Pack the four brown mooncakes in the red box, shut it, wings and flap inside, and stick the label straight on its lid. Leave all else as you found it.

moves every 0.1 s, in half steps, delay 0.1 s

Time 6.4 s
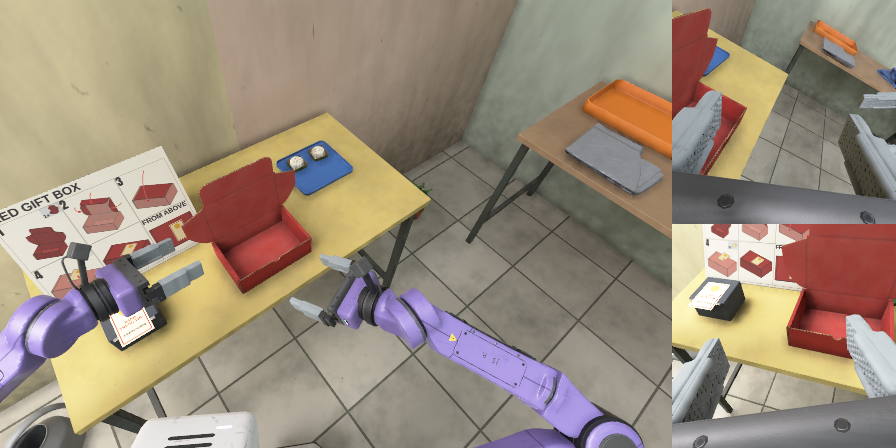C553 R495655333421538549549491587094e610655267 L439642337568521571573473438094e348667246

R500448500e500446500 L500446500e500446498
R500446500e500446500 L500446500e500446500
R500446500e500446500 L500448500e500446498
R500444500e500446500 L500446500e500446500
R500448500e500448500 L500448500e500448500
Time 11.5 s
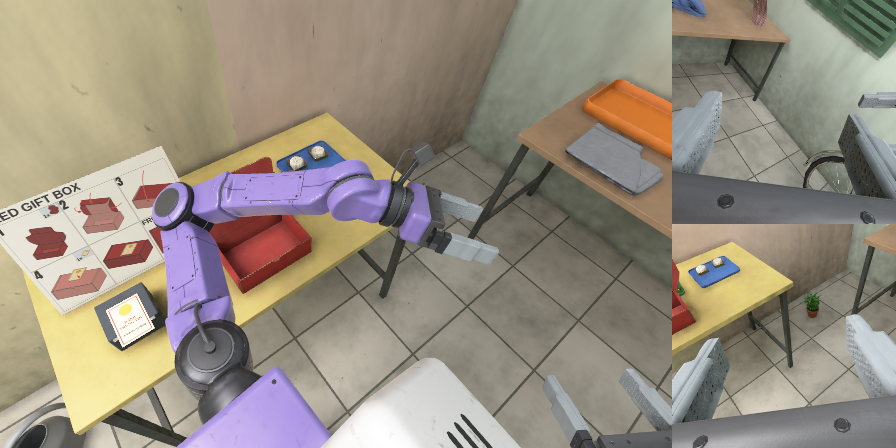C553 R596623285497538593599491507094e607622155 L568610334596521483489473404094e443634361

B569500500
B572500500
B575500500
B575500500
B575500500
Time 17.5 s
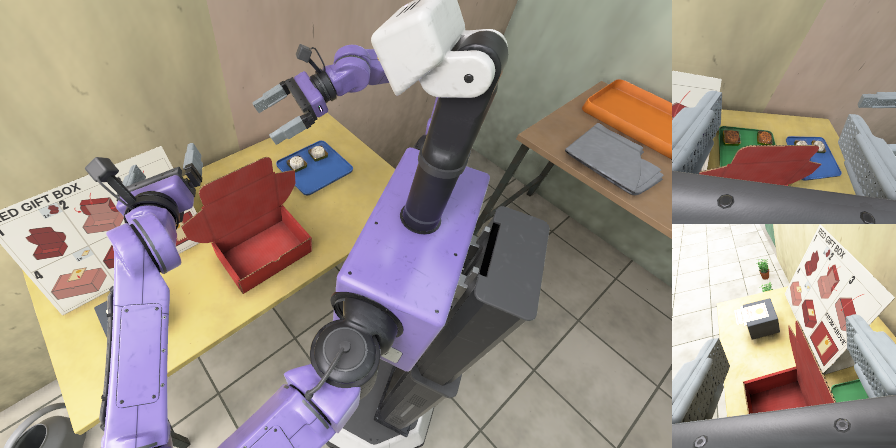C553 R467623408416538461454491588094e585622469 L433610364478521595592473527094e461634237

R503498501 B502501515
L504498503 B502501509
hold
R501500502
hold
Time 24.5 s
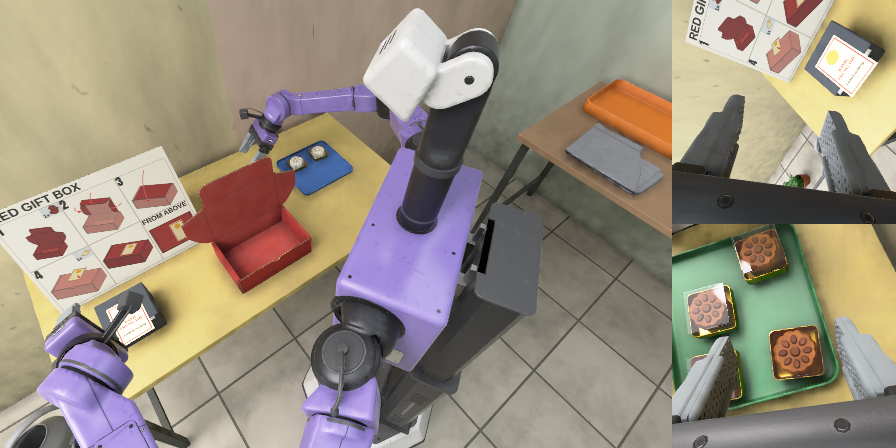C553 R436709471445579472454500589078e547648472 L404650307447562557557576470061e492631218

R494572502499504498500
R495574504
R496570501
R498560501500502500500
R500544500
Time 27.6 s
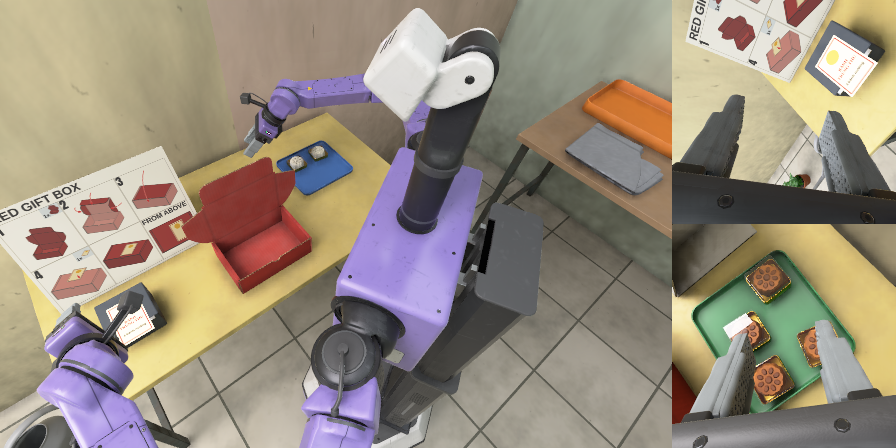C553 R441689462440579492487500599051e558640474 L404650307447562557557576470061e492631218

R481590533500474500500
R479598538501472502510
R480602536501470502500
R482596535501472504500
R487570525501480502500
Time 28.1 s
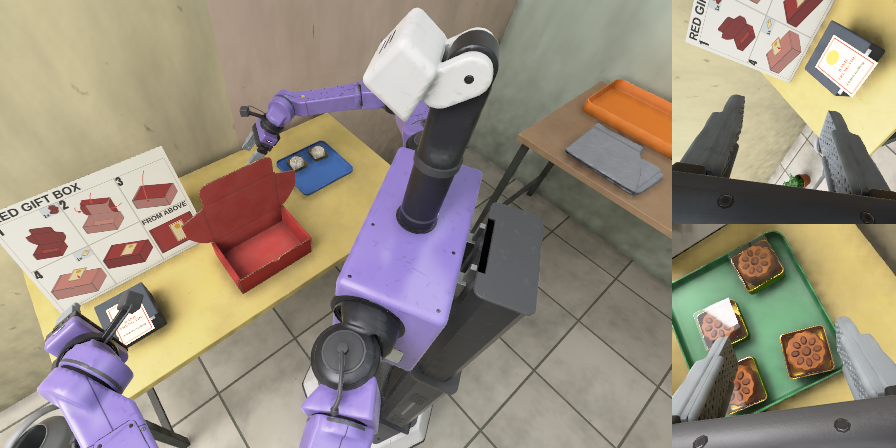C553 R438706469442579482470500595078e552645473 L404650307447562557557576470061e492631218

hold
R497514505
hold
hold
hold
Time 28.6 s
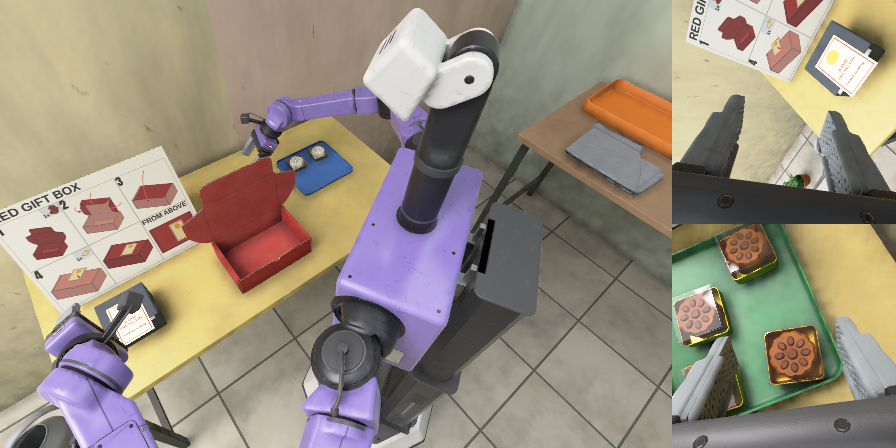C553 R436713471443579478464500593078e548648472 L404650307447562557557576470061e492631218

R501528502
R503556501
R503576501
R502574499
R500554500
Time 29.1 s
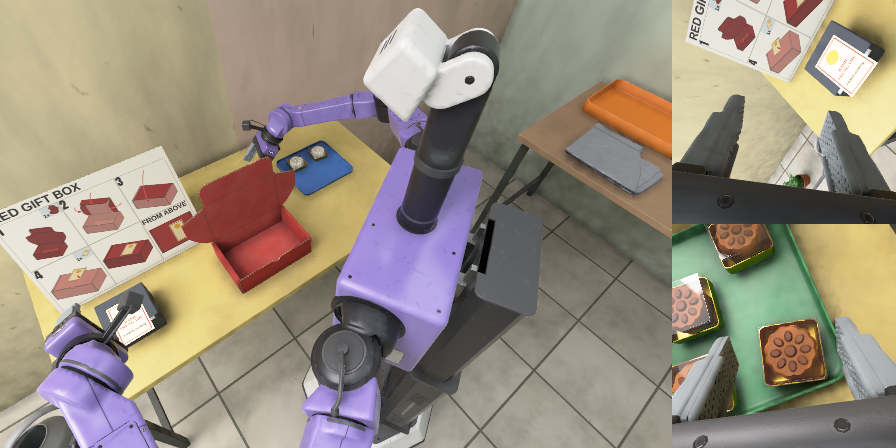C553 R437721471443579478464500593078e547650472 L404650307447562557557576470061e492631218

R500534500
hold
R500506500
hold
R500500500500500500472
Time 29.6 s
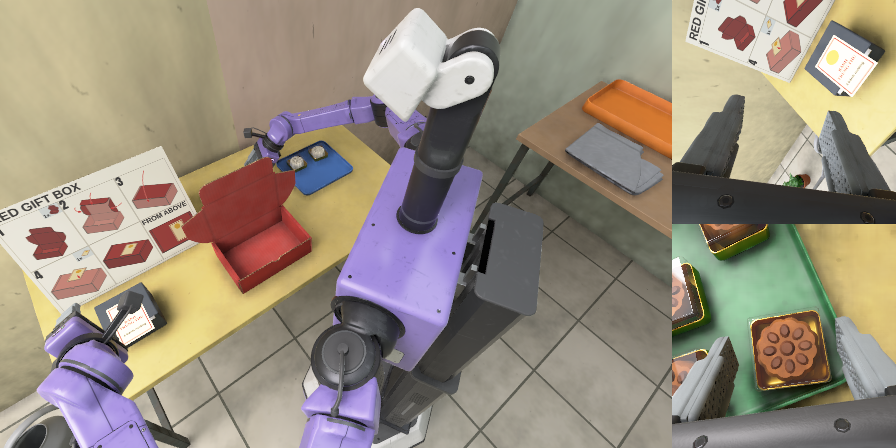C553 R437727471443579478464500593078e545653471 L404650307447562557557576470061e492631218

hold
hold
hold
hold
R500500500
R500500500500500500504
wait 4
R502454499500502500500
R505410496500504500500
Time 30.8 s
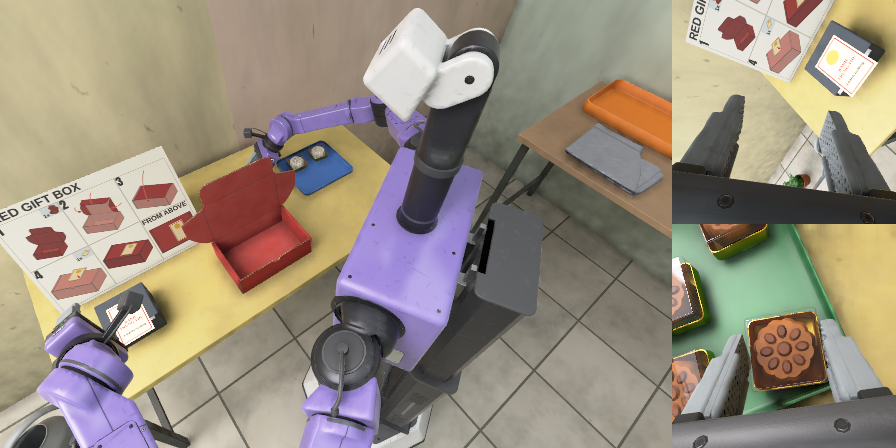C553 R437727471443579478464500593057e545653471 L404650307447562557557576470061e492631218

R516372484500512500500
R531364471500520500500e564446517
R545366456500528500500e576452513
R553370449500534500500
R556374446499538498500
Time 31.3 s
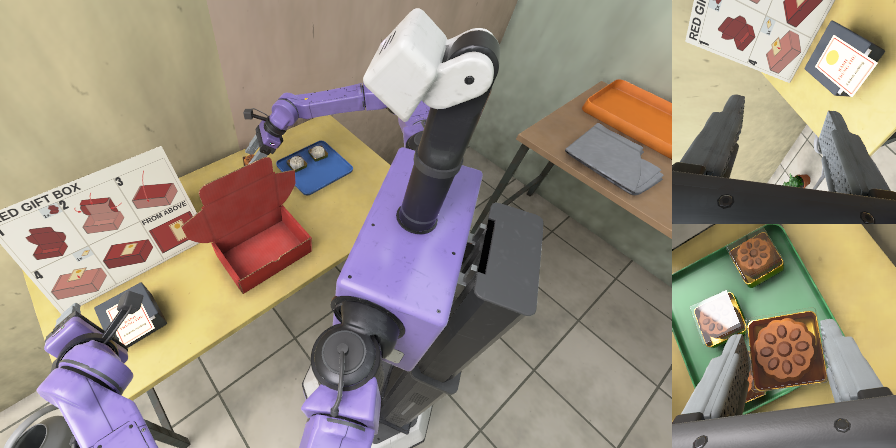C553 R441704467441579485474499597057e554645473 L404650307447562557557576470061e492631218

R557374444497540499500
R557374442497542499500
R559374441499542498500
R558376439499542498500
R556378438499544498500
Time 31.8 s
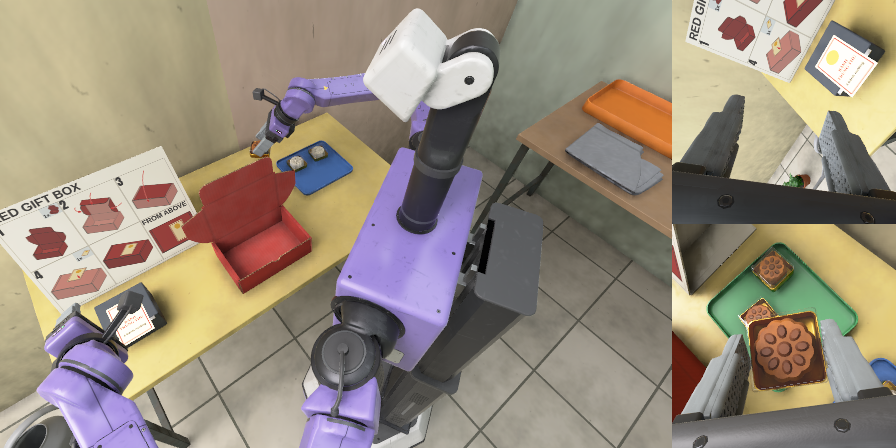C553 R452679456439579501501500600057e567637474 L404650307447562557557576470061e492631218

R554380434499546498500
R551380431500548500500
R550380427500548500500
R549384423500550500500e429458500
R545402418499550498500
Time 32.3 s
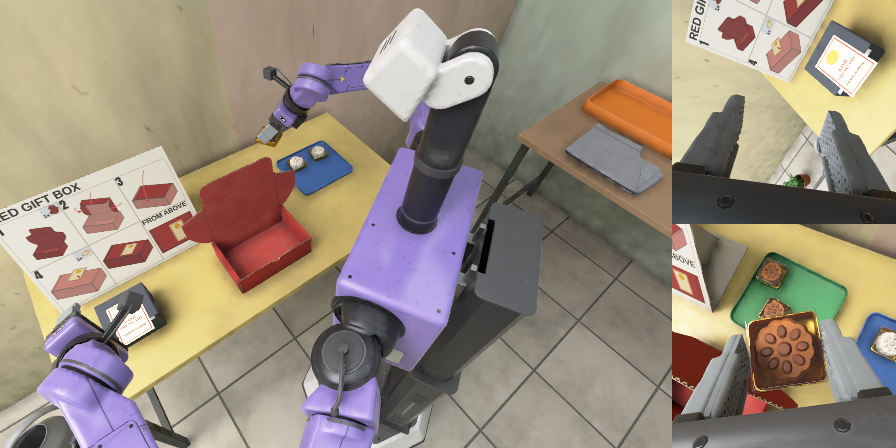C553 R463655443442579519532500595057e566632474 L404650307447562557557576470061e492631218

R539424412499550498500
R526458405499548498500
R515490396501548497500
R502526390499546498500
R493554387500544500500
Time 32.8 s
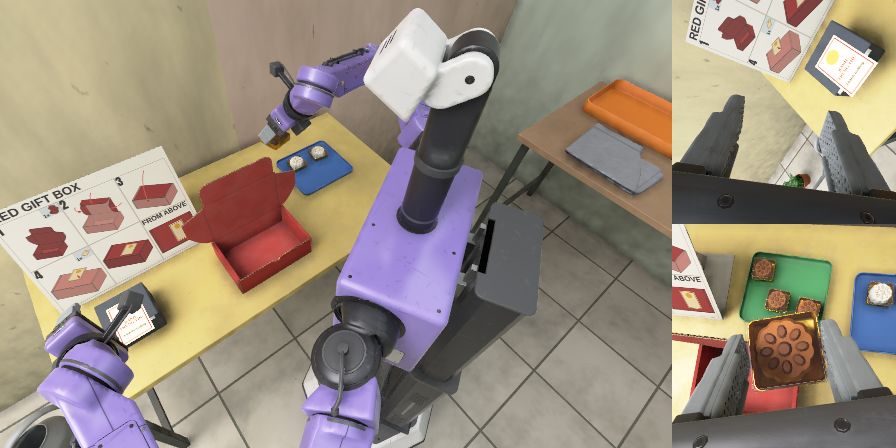C553 R469644425452580537561500579057e547621471 L404650307447562557557576470061e492631218

R483578394500538500500
R476594405500532500500
R467608423500522500500
R461618437
R455628452501506502500
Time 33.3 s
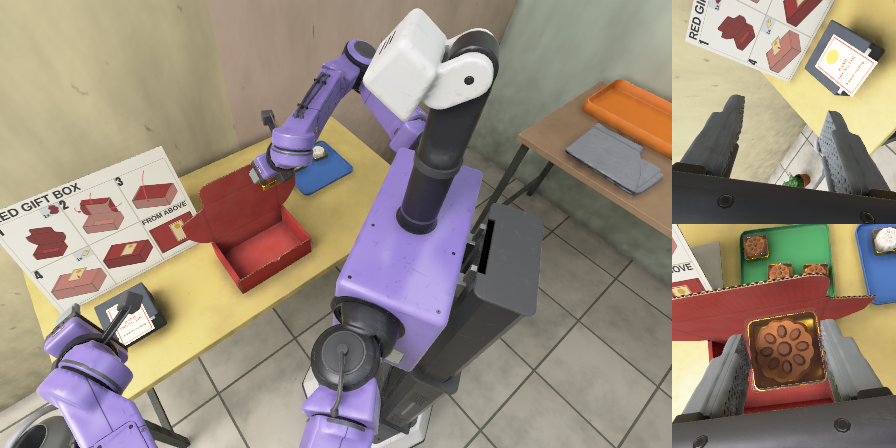C553 R464660406462580548578500562057e520616459 L404650307447562557557576470061e492631218

R451634459
R448636464e444586463
R447638467e450596462
R447638467 Le500500500
R448638470501496502500
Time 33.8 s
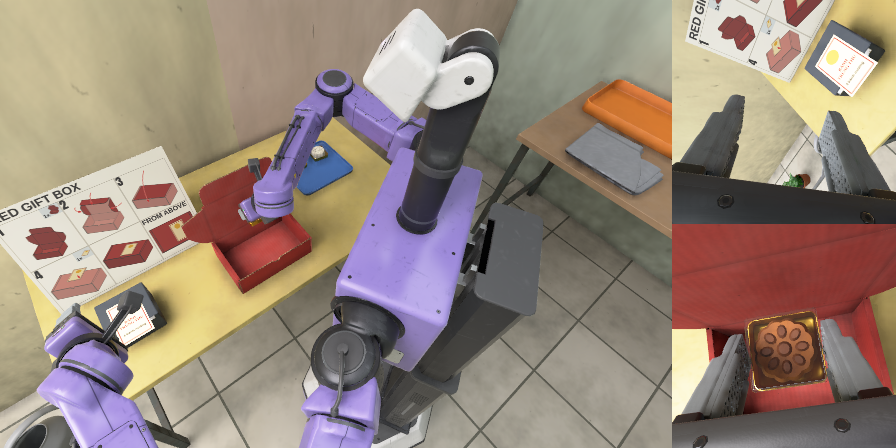C553 R454686398463579549580500561057e506630450 L404650307447562557557576470061e492631218

R451640480
R454638496
R462634512
R469626522
R482608523
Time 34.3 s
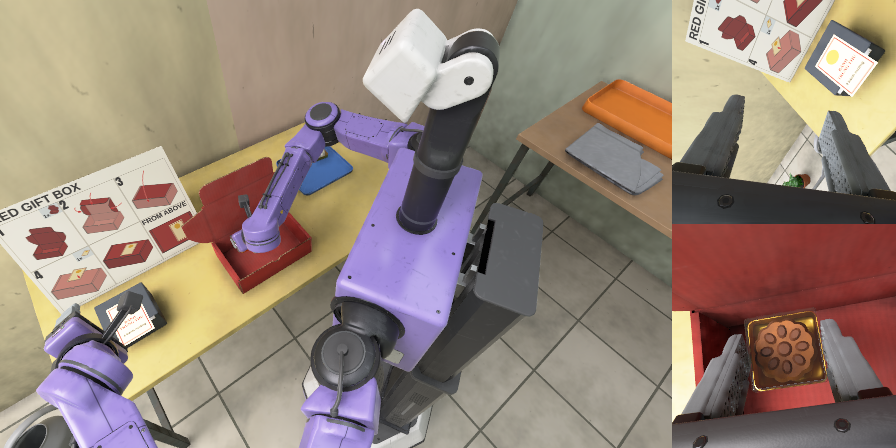C553 R445713396462579549579500561057e501648443 L404650307447562557557576470061e492631218

R490586516
R496554508
R499528504
R499510503
hold
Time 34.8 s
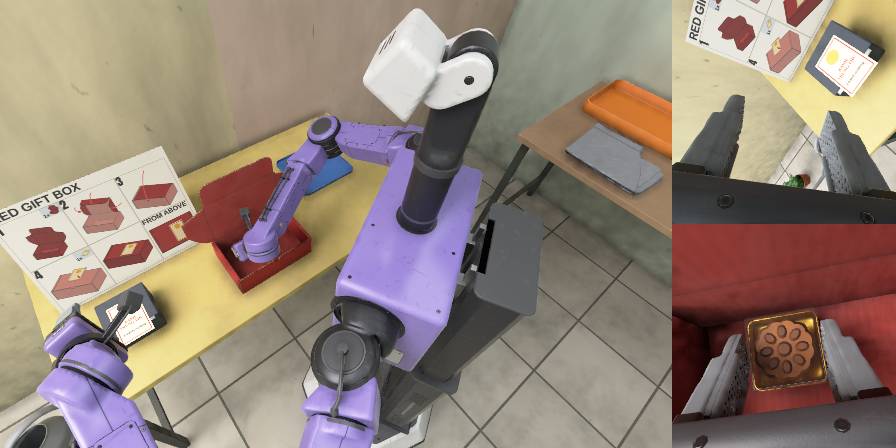C553 R443727398462579548578500562057e503658441 L404650307447562557557576470061e492631218

hold
hold
R500500500500500500511
hold
hold
hold
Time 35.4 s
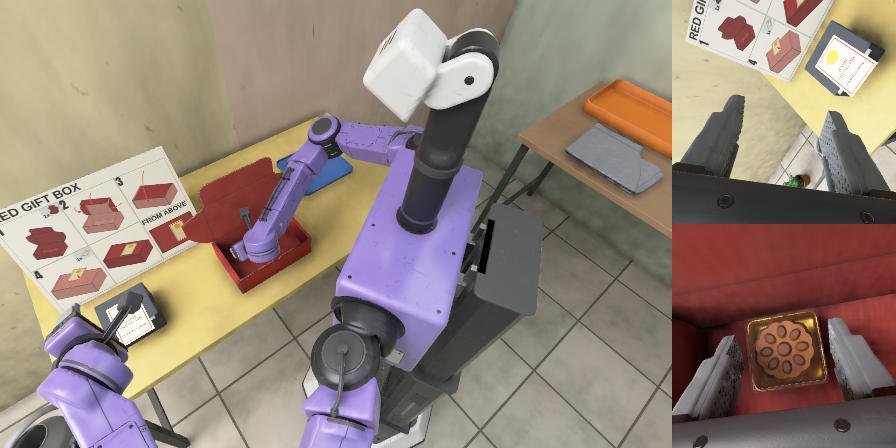C553 R443727398462579548579500562068e503658441 L404650307447562557557576470061e492631218

R503476497
R509434489
R518394484
R529372478499500498500
R538368488499498496500
R546368506497496497500
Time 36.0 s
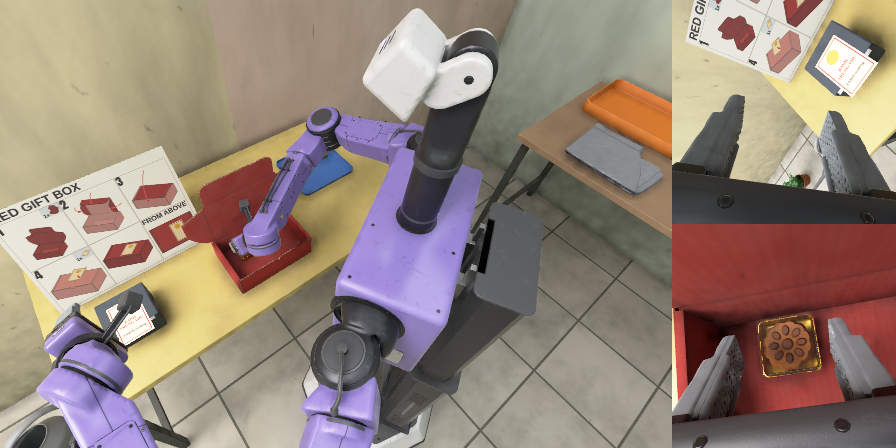C553 R445715396461579548578500562068e502650443 L404650307447562557557576470061e492631218

R550368526496492495500
R552368538494492496500
R553368542496490493500
R552370544496492493500
R552370544496490493500
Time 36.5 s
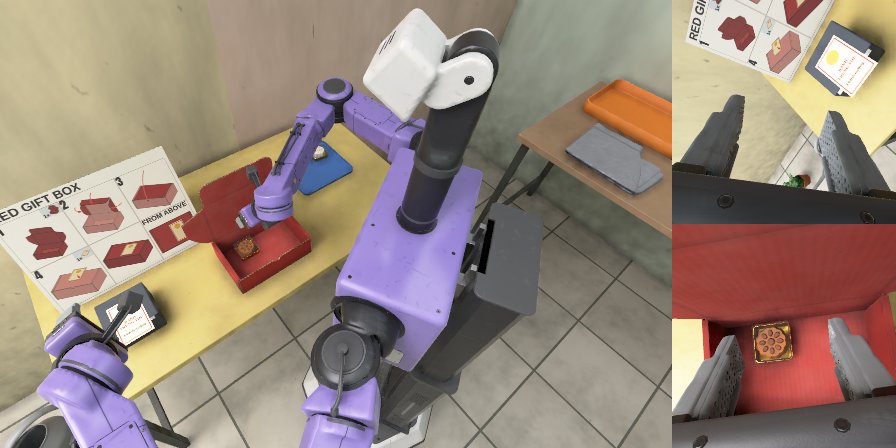C553 R455689400461581544575501566068e508635453 L404650307447562557557576470061e492631218

R549372547496490493500
R545380555496488495500
R535388569497484497500
R523402583500478500500
R509416600501474502500
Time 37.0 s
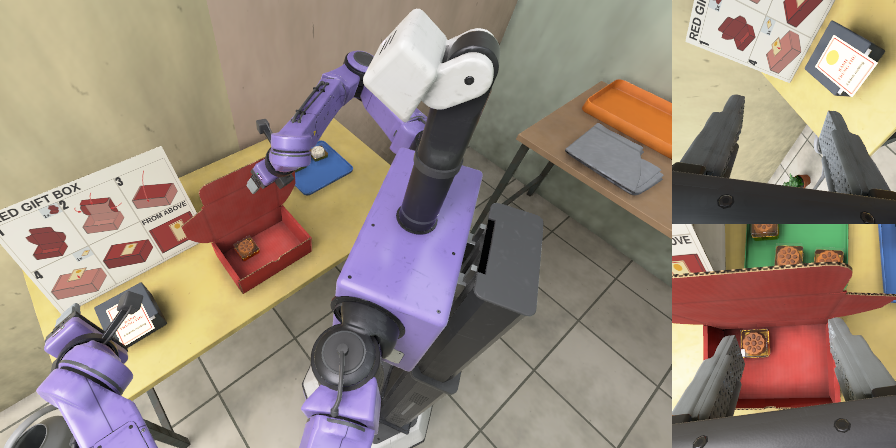C553 R464665409461584538570500572068e523623463 L404650307447562557557576470061e492631218

R497432614503470503500
R486448624504466505500
R475470624506462506500
R466496616505460509500
R455528603505458509500
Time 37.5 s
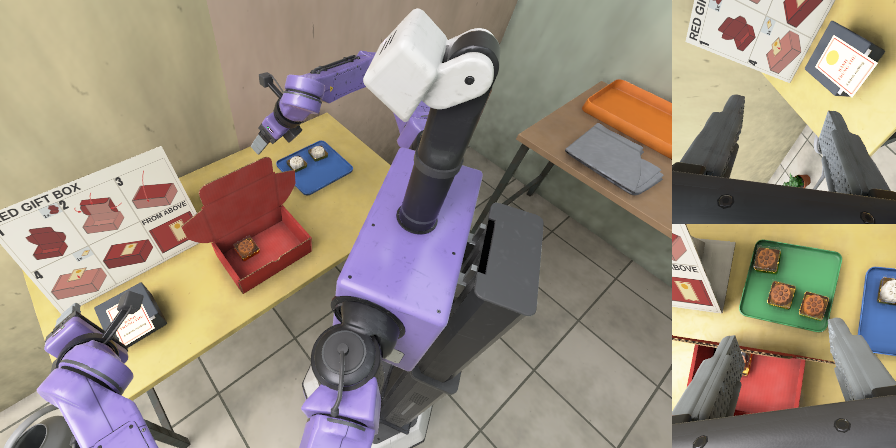C553 R463651431452582530553500585068e547625472 L404650307447562557557576470061e492631218

R447560589504458507500
R437586573504456507500
R429602554502454506500
R419610537501452504503e494542500 Le500498500
R413612522499450503500e466542498
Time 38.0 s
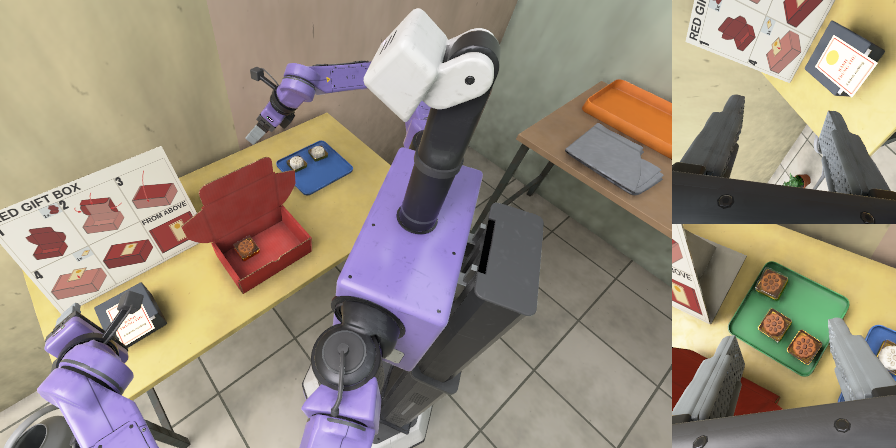C553 R452662448441579516526500597068e559633474 L404650307447562557557576470061e492631218

R406614509499450503500
R404614502499450503500
R403614498501450502503
R403612498501450502500
R405612497500450500500
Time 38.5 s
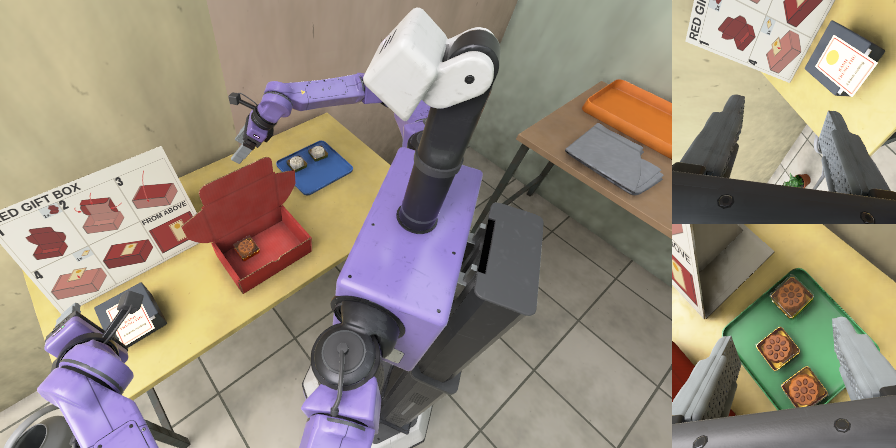C553 R433686451439579493489500599074e546642473 L404650307447562557557576470061e493631218

R405612497500450500500
R405612497500450500504
R403614498500448500500
R418596495499458503500
R448564494499472503500
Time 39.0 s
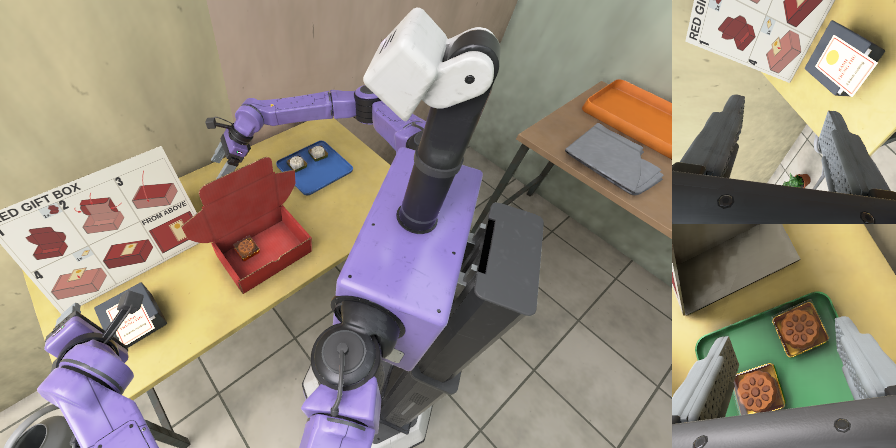C553 R416705451444579475459500591078e530650466 L404650307447562557557576470061e493631218

hold
hold
hold
hold
R499530498
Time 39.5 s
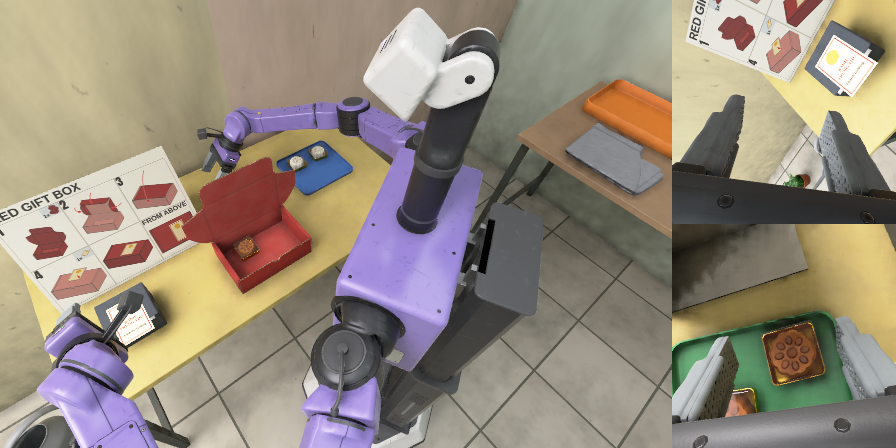C553 R410713451447579468448500586078e521654460 L404650307447562557557576470061e492631218

R499556498
R501576497
R499572498
R500554500
R500534500
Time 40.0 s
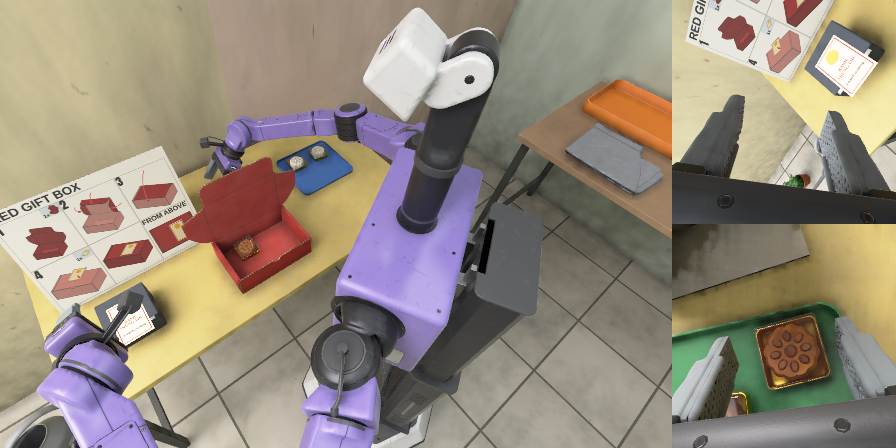C553 R409722451447579468448500586078e519658457 L404650307447562557557576470061e492631218

R501516502
hold
hold
R499500498500500500472
hold
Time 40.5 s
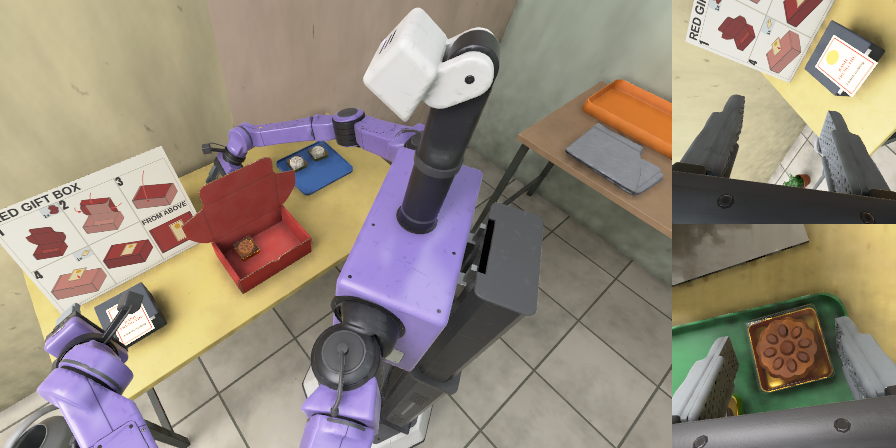C553 R409727451447579468448500586078e518660456 L404650307447562557557576470061e492631218

hold
hold
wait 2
R503454501500500500504
R509412501e527468531
R532380502500506500500
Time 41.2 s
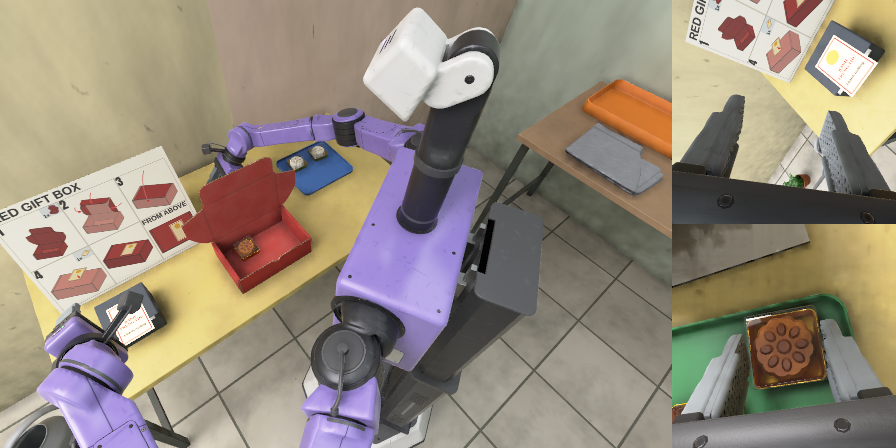C553 R409726450447579468448500586057e518660456 L404650307447562557557576470061e492631218

R561380501500512500500
R590390500500518500500
R608398501499522498500
R618404500499522498500
R620406499499524498500
